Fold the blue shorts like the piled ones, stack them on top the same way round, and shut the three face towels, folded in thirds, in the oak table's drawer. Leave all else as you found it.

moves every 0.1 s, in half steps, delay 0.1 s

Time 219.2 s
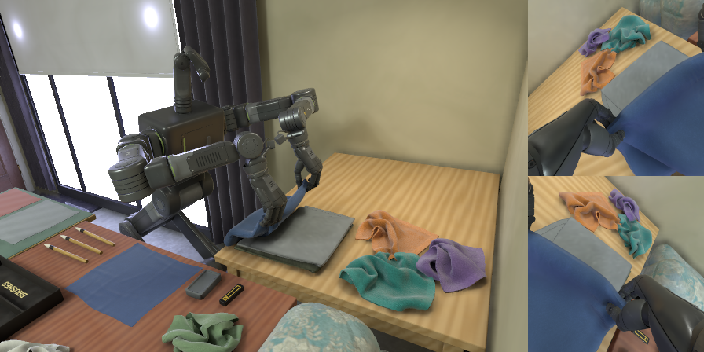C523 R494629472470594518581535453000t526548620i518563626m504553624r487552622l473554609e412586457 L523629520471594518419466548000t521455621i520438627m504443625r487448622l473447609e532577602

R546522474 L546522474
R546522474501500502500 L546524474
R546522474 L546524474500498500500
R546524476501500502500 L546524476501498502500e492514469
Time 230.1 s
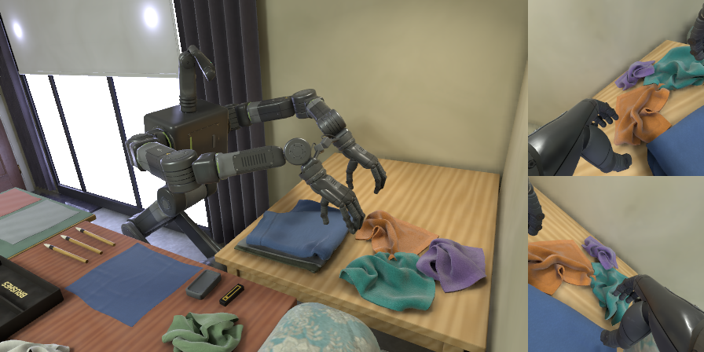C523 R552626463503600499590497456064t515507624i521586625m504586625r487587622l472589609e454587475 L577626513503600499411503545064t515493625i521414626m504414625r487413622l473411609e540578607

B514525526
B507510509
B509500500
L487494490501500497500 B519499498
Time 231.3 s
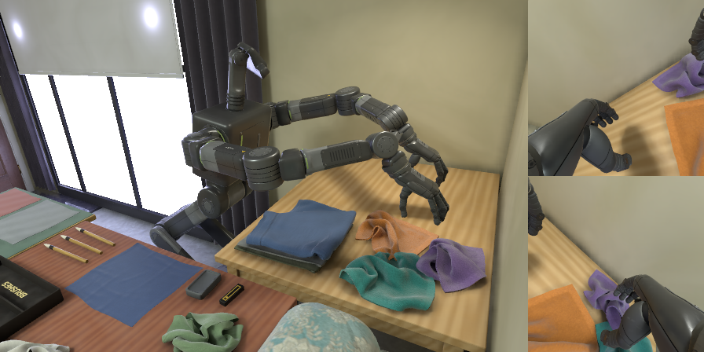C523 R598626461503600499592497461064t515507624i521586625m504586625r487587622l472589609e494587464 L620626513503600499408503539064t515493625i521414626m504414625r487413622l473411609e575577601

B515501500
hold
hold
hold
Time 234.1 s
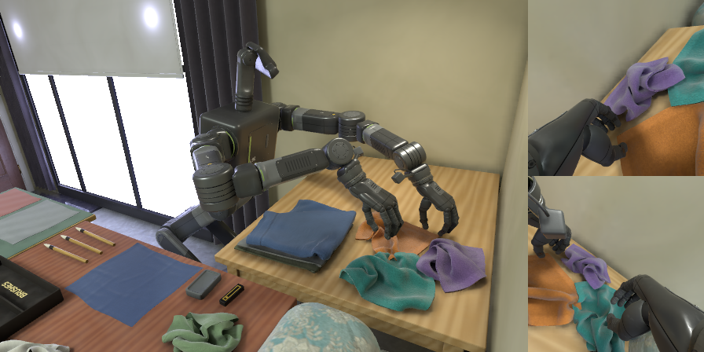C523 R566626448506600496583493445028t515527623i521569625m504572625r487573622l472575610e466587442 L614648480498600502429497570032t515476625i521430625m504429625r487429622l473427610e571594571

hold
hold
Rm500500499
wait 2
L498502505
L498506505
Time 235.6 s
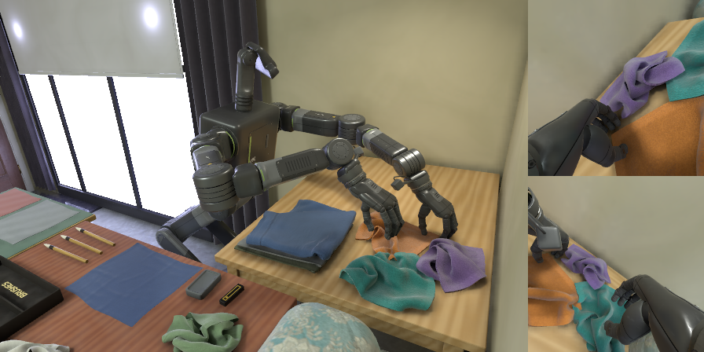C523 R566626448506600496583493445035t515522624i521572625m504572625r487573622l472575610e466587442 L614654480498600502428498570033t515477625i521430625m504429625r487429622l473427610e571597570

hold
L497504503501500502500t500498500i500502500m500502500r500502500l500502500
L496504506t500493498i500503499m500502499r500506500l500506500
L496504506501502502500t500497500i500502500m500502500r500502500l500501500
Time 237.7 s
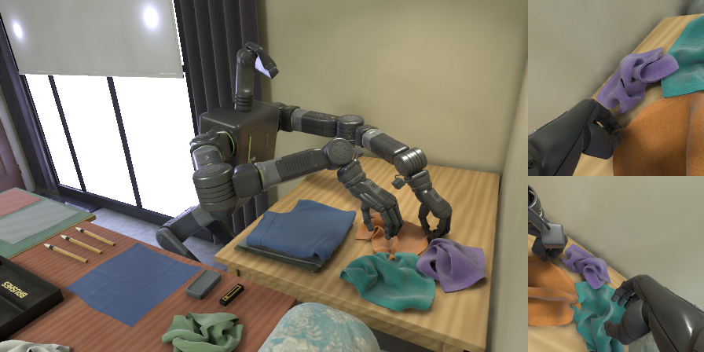C523 R566626448506600496583493445035t515522624i521572625m504572625r487573622l472575610e466587442 L612654481493599507429490570000t516455621i518442625m504444624r487446622l473444610e569597569

Lt505469481i502524489
Lt504468481m501511495r500501500l500501500
hold
hold
L499488509499498498500
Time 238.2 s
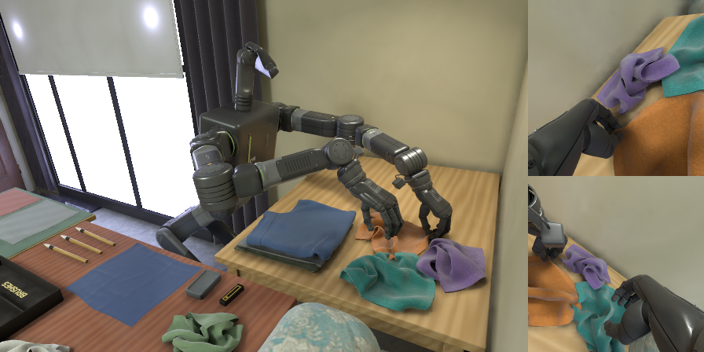C523 R566626448506600496583493445035t515522624i521572625m504572625r487573622l472575610e466587442 L612654481493599507429490570000t516455621i519441625m503443625r487448622l473446610e569597569

L499476515496496495500
L504466526495492493500i501526489e527472543
L507466536493490492500r500501500e530470549
L514472546493490494500t505468480m502512494l500501500
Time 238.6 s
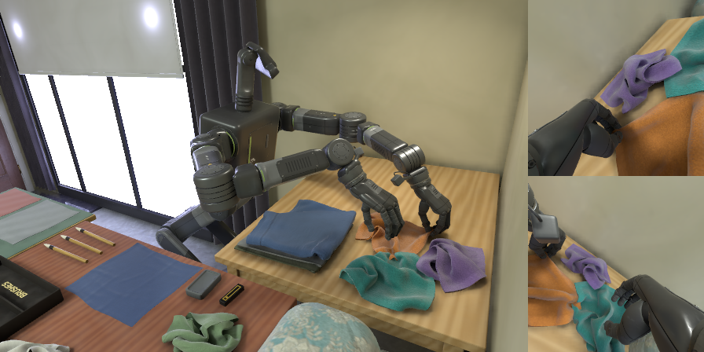C523 R566626448506600496583493445035t515522624i521572625m504572625r487573622l472575610e466588442 L612651483495600505427493568000t516455621i519441626m503443625r487448622l473446610e573594573

L518480553496490495500i501526488
L526490561497490497500
L529490564497488497500
L530492566497488497500
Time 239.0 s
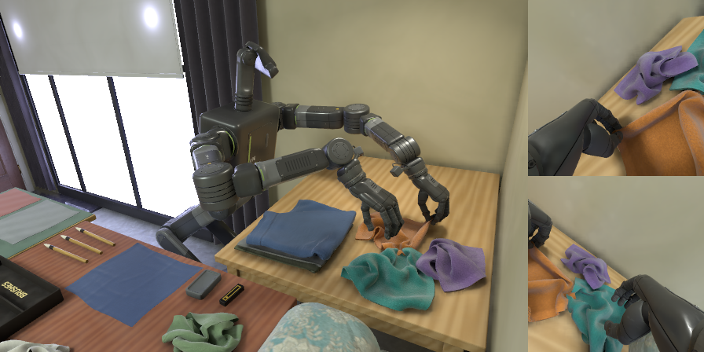C523 R566626448506600496583493445035t515522624i521572625m504572625r487573622l472575610e466587442 L617647494499600501422498562000t517455621i520441626m505443625r487449622l473447610e580590587

L525494565499490498500m500513494e518490553
L525498563500490500500
L524498562500490500500
L525498559500490500500r500501500
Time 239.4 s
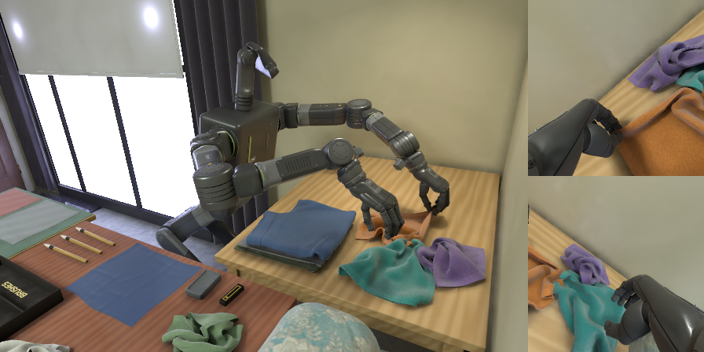C523 R566626448506600496583493445035t515522624i521572625m504572625r487573622l472575610e466588442 L622647506500600500418500557000t517455621i520441626m503444625r487449622l473447610e583589598

L522496558500490500500t504467480
L520496550500492500500
L515498539500494500500
L509498522i500527487l500501500
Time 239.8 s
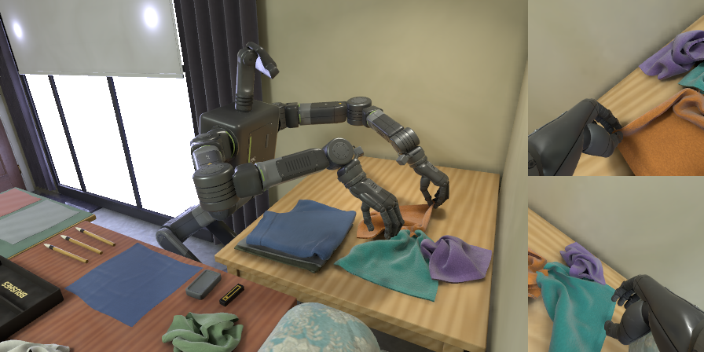C523 R566626448506600496583493445035t515522624i521572625m504572625r487573622l472575610e466587442 L626647515500600500415500552000t517454621i520441626m503444625r487450622l473447610e585589604

Lt505467479i500527488
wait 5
L498498501
hold
hold
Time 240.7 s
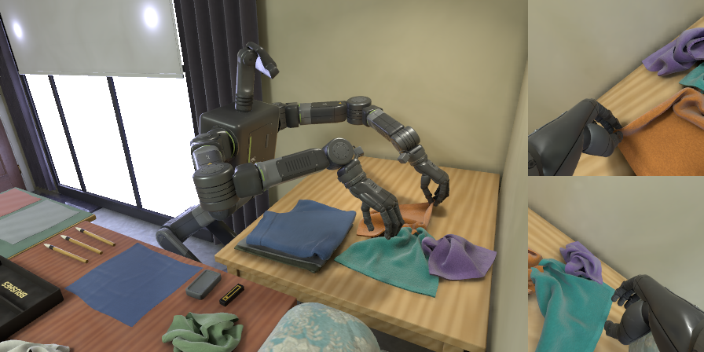C523 R566626448506600496583493445035t515522624i521572625m504572625r487573622l472575610e466587442 L628647517500600500414500551000t517455622i520441626m503444625r487450622l473448610e585589606

hold
R511504513l500499500
R527514524501498502500t500501500i500499500m500499500r500499500l500498500
R543528539501496504500t501504500i500497500
R552538544501494504500t500501500i500498500r500498500
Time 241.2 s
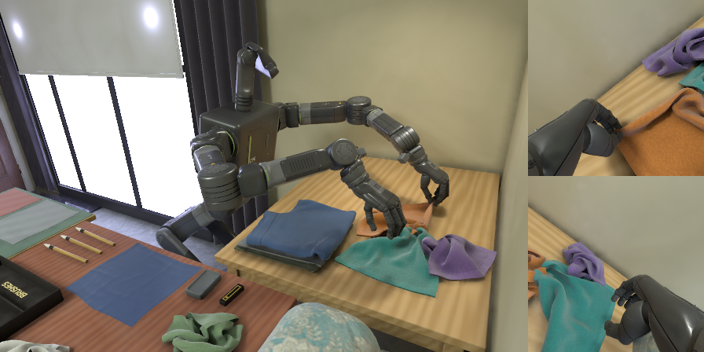C523 R569628450505600497584494446034t515522624i521571625m504572625r487572622l472574610e468588443 L627647517500600500414500551000t517455622i520441626m503444625r487450622l473448610e585589606

R550546545501494504500t500504500i500498500m500499500l500498500
R546550540503494503500t501510498i500494499m500497500r500498500 L499498503
R537556535t500500501i500499500m500500501
R531560531i500501500m500499500
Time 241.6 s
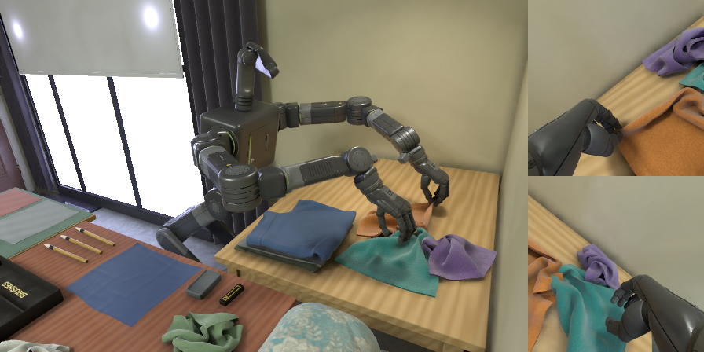C523 R579637458502600499586497449024t516530623i521566625m504570625r487570622l472572610e479591446 L628647517500600500414500551000t517455622i520441626m503444625r487450622l473448610e585589606

R522556524500500500500t499495501
R515546516t500498500
R507526508
hold
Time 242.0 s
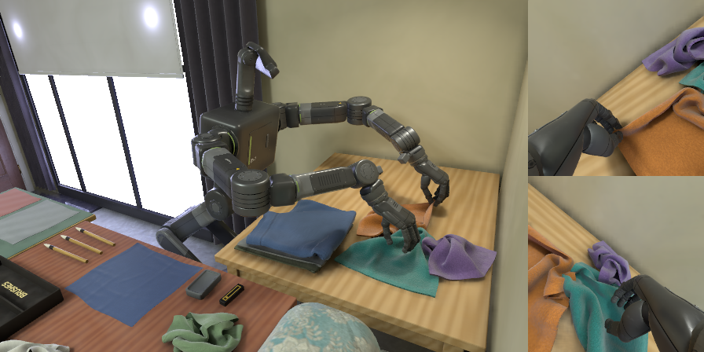C523 R583648462502600499586498449029t515525624i521569625m504569625r487570622l472572610e485596449 L628647517500600500414500551000t517455622i520441626m503444625r487450622l473448610e585589606

R498498501
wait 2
R498502501
R498508501
R498514501
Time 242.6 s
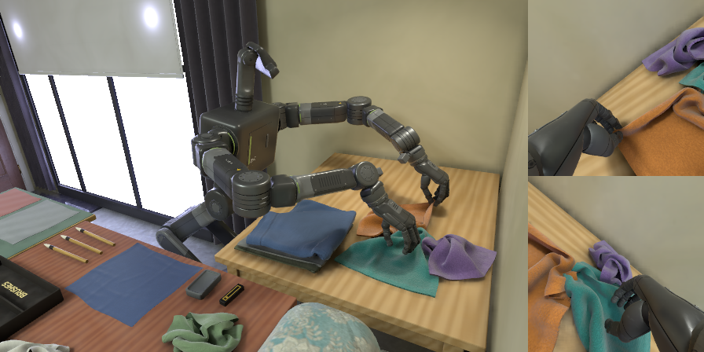C523 R583649462502600499586497449030t515525624i521569625m504569625r487570622l472572610e485597449 L628647517500600500414500551000t517455622i520441626m503444625r487450622l473448610e585589607

R499516503
R499518503
R499518503
R498516501
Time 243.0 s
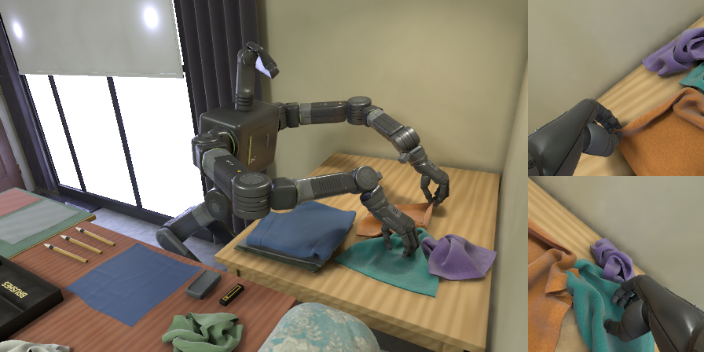C523 R583652462502600499586497449030t515525624i521569625m504569625r487570622l472572610e485598450 L628647517500600500414500551000t517455622i520441626m503444625r487450622l473448610e585589606

R498512501
hold
hold
hold
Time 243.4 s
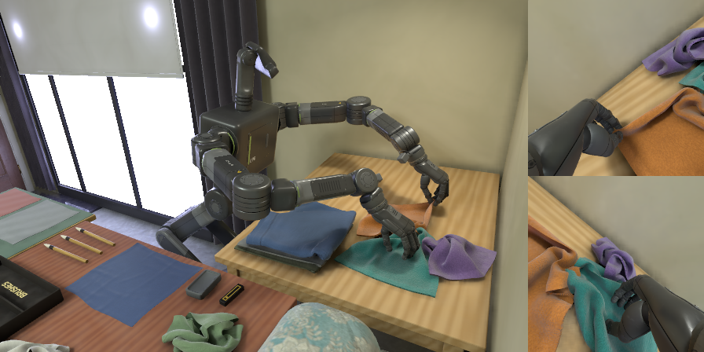C523 R583653462503600499586497449030t514525624i521569625m504569625r487570622l472572610e485599450 L627647517500600500414500551000t517455622i520441626m503444625r487450622l473448610e585589606

L501498504
Rt501500500 L503496507
L507496512e500490506
L508496516e500492511
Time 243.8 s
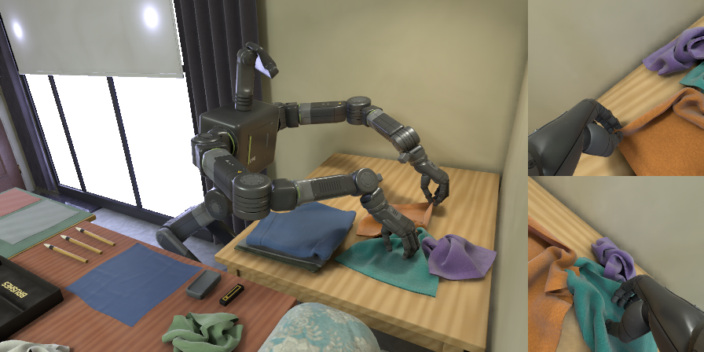C523 R583653462502600499586498449030t514524624i521569625m504569625r487570622l472572610e486599450 L628647518500600500414500551000t517455622i520441626m503444625r487450622l473448610e585589607

L510494520
L508496521
Rt502500501 L509496518
L509496518
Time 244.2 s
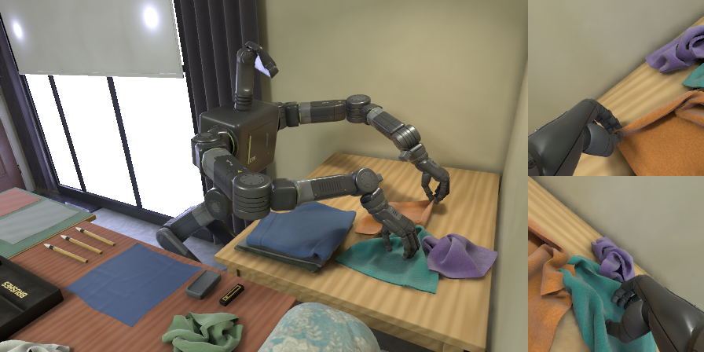C523 R583653462502600499586498449030t514524624i521569625m504569625r487570622l472572610e486599450 L630646521500600500414500551000t517455622i520441626m503444625r487450622l473448610e585588609

L509494518
L509496518
L508496516
L507496512
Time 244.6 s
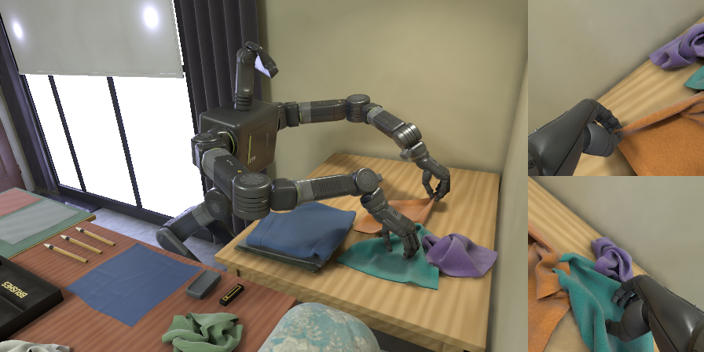C523 R583653462502600499586498449030t515524625i521569625m504569625r487570622l472572610e486599450 L632646524500600500414500551000t517455622i520441626m503444625r487450622l473448610e585588612

L503496507
Rt501500500
hold
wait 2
L501498504
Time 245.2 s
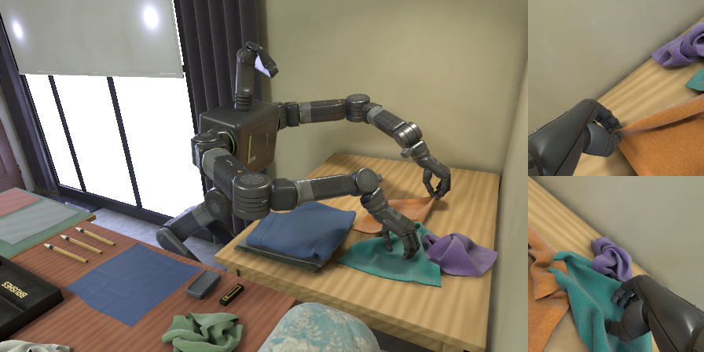C523 R583653462502600499586498449030t516525624i521569625m504569625r487570622l472572610e486599450 L632646526500600500414500551000t517455622i520441626m503444625r487450622l473448610e586588613

L503498507
L506498510
L507498512
L508496514
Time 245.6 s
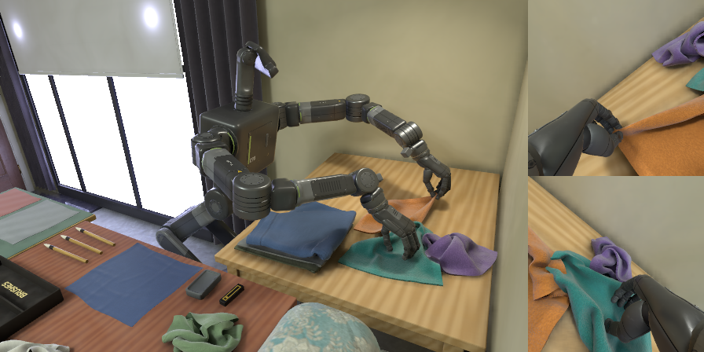C523 R583653462502600499586498449029t516525624i521569625m504569625r487570622l472572610e486599450 L633646527500600500414500551000t517455622i520441626m503444625r487450622l473448610e586588614

Rt499499500 L508496514
L508496516
Rt498498501 L508498516
R496510500 L508498516
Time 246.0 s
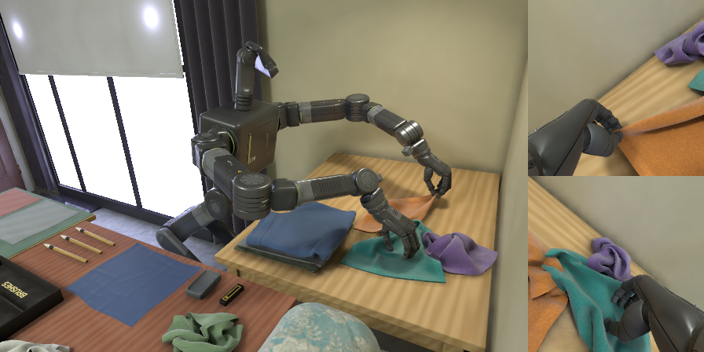C523 R583653463502600499586498449028t517526624i521569625m504569625r487570622l472572610e486599450 L635645529500600500414500551000t517455622i520441626m503444625r487450622l473448610e586588616

Rt497497501 L508498516
Rt496496501 L509496518
Rt495496501 L510498520
Rt494495500 L509498518i499527487
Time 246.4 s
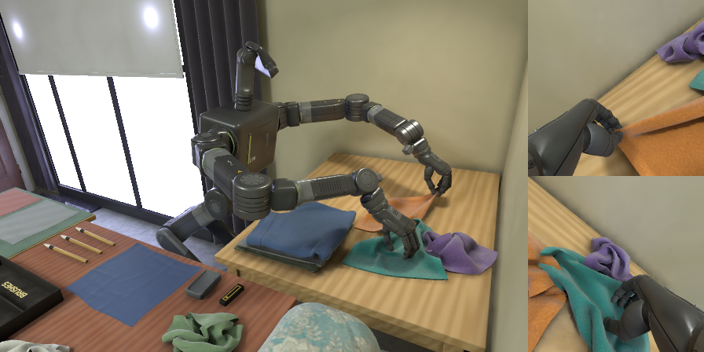C523 R584653463503600499586497449028t519527624i521569625m504569625r487570622l472572610e486599450 L636645531500600500414500551000t517455622i520441626m503444625r487450622l473448610e586589618

Rt493494500 L510498515m501512494
Rt491494500 Lt504466479r500501500
Rt491494501
Rt490493501 Li497528487m502510495l500501500
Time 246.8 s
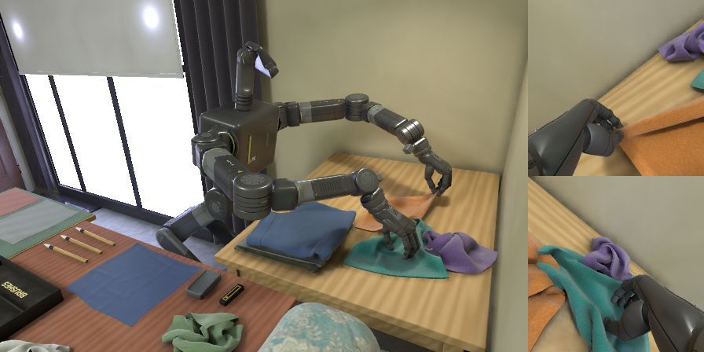C523 R584653463503600500586497449028t518526624i521569625m504569625r487570622l472572610e486599450 L636645532499600499414500552000t519454622i522441626m503448624r487450622l473448610e586589619

Rt490493501
Rt489493500
hold
Rt489492500 L502498506
R494510496t489492500 L500496500
